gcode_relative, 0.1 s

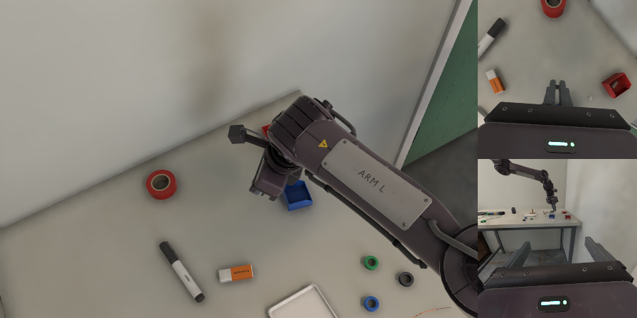R 452 -83 110, -7 100 -7, 99 8 10, 110. L 373 633 67, 22 30 -93, 80 -59 0, 7. Camera -51 748 825, 54 -11 -83, -30 -95 -7

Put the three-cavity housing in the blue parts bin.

T2 G91 G1 X-3.8 Y-8.7 Z-0.2 A-0.1 B0.0 C-3.6 S0.2
